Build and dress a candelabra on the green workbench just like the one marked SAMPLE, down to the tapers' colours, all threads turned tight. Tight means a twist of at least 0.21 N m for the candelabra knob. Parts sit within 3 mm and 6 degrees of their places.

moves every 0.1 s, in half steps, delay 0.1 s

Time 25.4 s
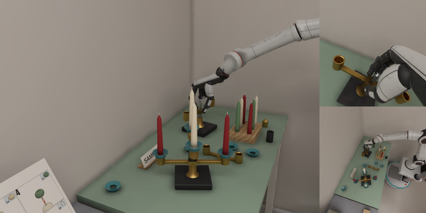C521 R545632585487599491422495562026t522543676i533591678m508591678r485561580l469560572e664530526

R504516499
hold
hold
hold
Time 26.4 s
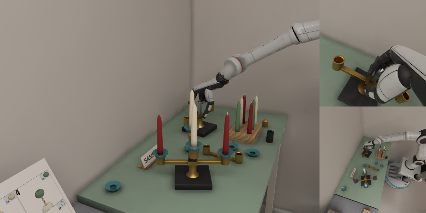C521 R545636585487599491422495562031t521541676i533593678m509593678r485561580l469560572e663531527

Rt500494500i500507499m500506499r500499502l501497503
Rt500494500i500505499r500497509l500498504
Ri500503500m500503500r500499507l501498508
Rt500502500m500500501r500498510l501498510
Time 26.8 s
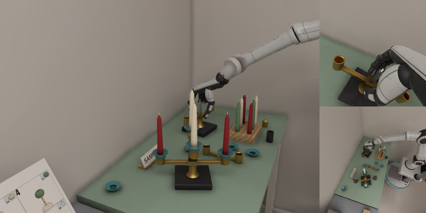C521 R545636585487599491422495562043t521535676i533599677m509599677r486558586l469557576e663531527

Rt500505500i500497500m500496500r500499507
R502500500t500505500i500495500m500495500
Rt500504500m500495500
Rt500503500i500496500m500495500
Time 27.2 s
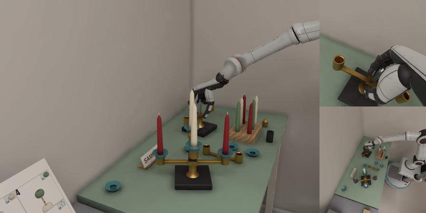C521 R545637585487599491422496562034t521539676i533596678m509595678r486557594l470555585e663531527

Rt500503500i500496500m500495500
Rt500503500i500496500m500499500
Rt500500499i501500500m500499499
Rt500505498i500498499m500496498r500500498l501500498
Rt501509498i499496499m500494498r500500496l501500496
Rt501511498i499494499m500493498r500500496
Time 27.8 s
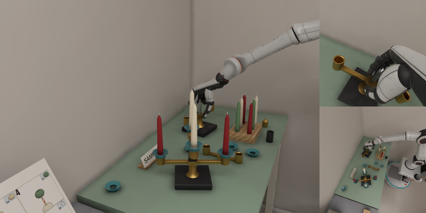C521 R545637585487599491422495562029t521542676i534593678m509593678r486557593l470555585e663531527

Rr500500496l501501496
R502498500500502500500m500493498r500500496l501501496
R502498498500504502500t501507499i500496499m500495499r500500498l501500498
R502496498t500502500i500499500m500499500r500500502l500499502
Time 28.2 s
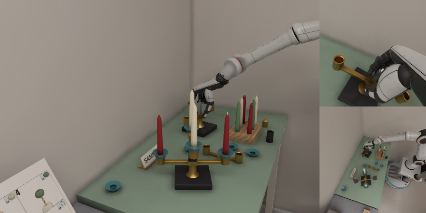C521 R545637585487599491422495562027t522543676i534592678m509592678r486557587l470556579e663531527

Rt500499500i500501500m500501500
Rt500499500i500502500m500501500
Rt500498499i500502499m500502499
Rt500497500i500503500m500502500
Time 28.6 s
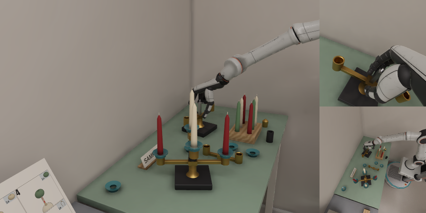C521 R545636585486599491423495563031t521541676i534594678m509594679r486557589l470555581e663531527

Rt500494500i500505500m500506499r500500501l500500501
Rt500494500r500500503l500500502
Rt500496500m500503500l500500502
R502494500r500500503l501500502
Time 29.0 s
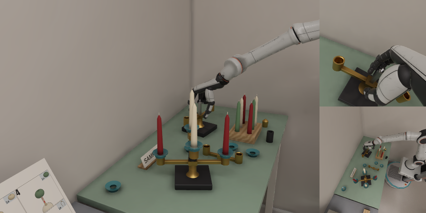C521 R545636585486599491423495563042t521535676i534599678m509600678r486557591l469555583e663531527

R506478503
R507456505t501498501i500501500
R511436506498510500500m500501500
R513424506498520500500t500499500
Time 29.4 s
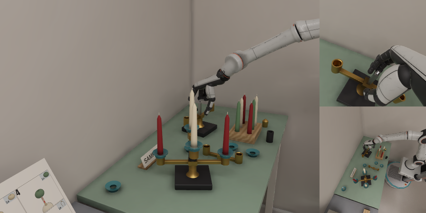C521 R546630585486599491423495564045t521533677i534600678m509600678r486557593l470555584e665530526

R518410505498528500500
R524402501496534499500
R533400495496536499500
R544404488496538499500
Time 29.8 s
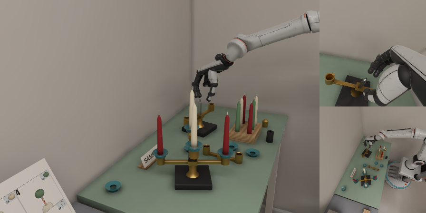C521 R550611586483598491439497579046t521533677i534600678m509601678r486557594l470555584e672525521

R560418474494538497500
R572436460492536497500
R580460447494534497500
R588478438494534497500
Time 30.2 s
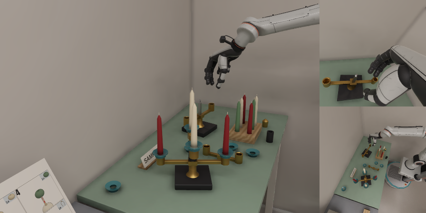C521 R563595580480598492464500593046t521533677i534600678m509601678r486557594l470555584e683521513

R589494432494534497500
R589502430496536499500
R586512434498536500500
R586520436498536500500
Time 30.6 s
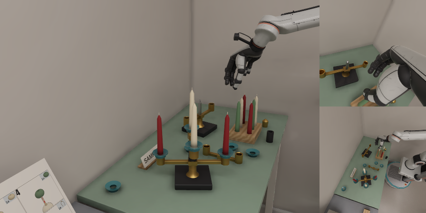C521 R582594566476597496490502599046t521533677i534600678m509601678r486557594l470555584e700518505

R588528438498536500500
R589534442500536500500
R590542448502534500500
R590550452502534500500
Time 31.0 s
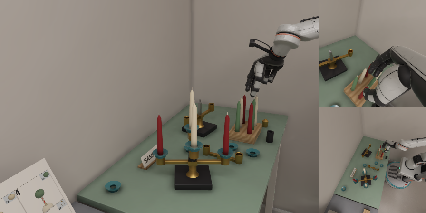C521 R600600553473596504517501598046t521533677i534600678m509601678r486557594l470555584e715518501

R585560460502536500500
R580570465502536498500
R568580475502534498500
R555594484502536498500
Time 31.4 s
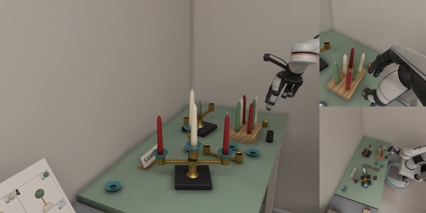C521 R618613545473595514542498591046t521533677i534600678m509601678r486557594l470555584e722520503

R535596495502532498500
R516590502500528498500
R503570507500520500500
R497548508500512500500
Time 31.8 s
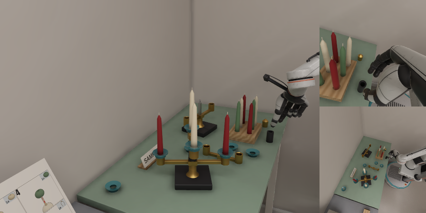C521 R624633545477595522562497578046t521533677i534600678m509601678r486557594l470555584e710518504

R497522506498504500500
R502506502498502500500
hold
hold
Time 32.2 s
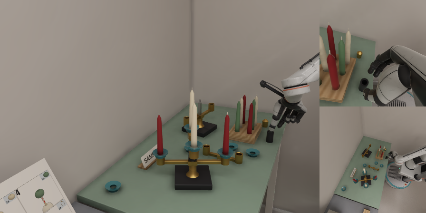C521 R623638546478595523565497576046t521533677i534600678m509601678r486557594l470555584e702518503

R500500500
hold
R499506504
R495518507
R492532511
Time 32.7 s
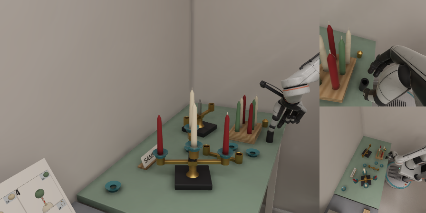C521 R623639546478595523565497576046t521533677i534600678m509601678r486557594l470555584e701518503

R492540513498500500500
R492538511t500505500i500495500m500494500
R495530507
R497520506t500505500i500495500m500494500
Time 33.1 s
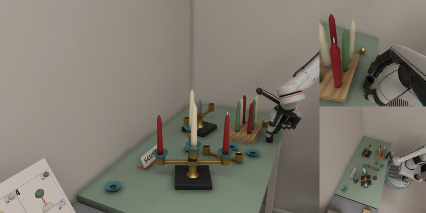C521 R621647548478595522565497576040t521535677i534597678m509597678r486557594l470555584e693518504

R499510504t500504500i500495500m500494500
Rt500504500i500495500m500494500
Rt500504500i500495500m500494500
Rt500504500i500495500m500494500
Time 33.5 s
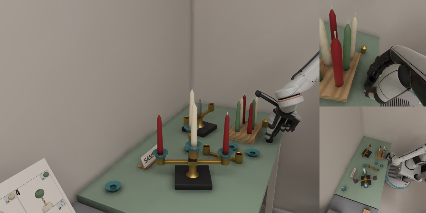C521 R621649549478595522565497576028t521541677i534591678m509590678r486557594l470555584e690519504

Rt500504500i500495500m500494500
Rt500499500i500494500m500499499
Rt500504499i499499499m499497498
Rt501509498i499498499m499496498r500501497l500501498
